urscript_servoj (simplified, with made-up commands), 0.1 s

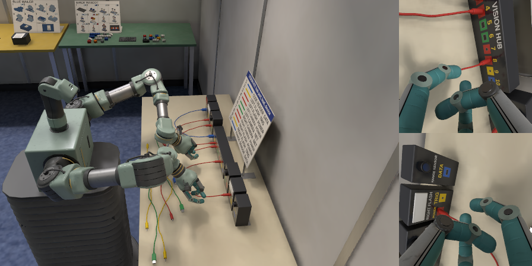R joints 115 21 -128 116 -148 90 99, 574 -159 108, 63 -26 -73, -67 28 -69, 24, tips 0 28 102, 13 8 147, -13 8 147. L joints 110 20 -120 113 -152 98 93, 576 133 104, 63 27 -73, 67 29 68, 23, tips 0 -28 103, 14 -8 146, -13 -8 146. Torso joints 296. Base. Camera 402 -1050 1127, 13 79 -60, 99 -13 4
right: servoj([2.0149, 0.3657, -2.2298, 2.0286, -2.5827, 1.5674, 1.7234])
right: rq_move(213)
right: set_thumb([0.000, 0.028, 0.102])
right: set_index([0.013, 0.008, 0.147])
right: set_middle([-0.013, 0.008, 0.147])
left: servoj([1.9134, 0.3427, -2.0973, 1.9769, -2.6458, 1.7147, 1.6273])
left: rq_move(213)
left: set_thumb([0.000, -0.028, 0.103])
left: set_index([0.014, -0.008, 0.146])
left: set_middle([-0.013, -0.008, 0.146])
set_torso([0.296])
set_base([0.000, 0.000, 0.0000])

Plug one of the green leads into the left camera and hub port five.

right: servoj([2.0540, 0.3717, -2.2389, 2.1047, -2.5272, 1.7364, 1.8381])
right: rq_move(212)
right: set_index([0.014, 0.007, 0.146])
left: servoj([1.9539, 0.2643, -2.0978, 2.0017, -2.5644, 1.8969, 1.7691])
left: set_index([0.014, -0.007, 0.146])
left: set_middle([-0.014, -0.008, 0.147])
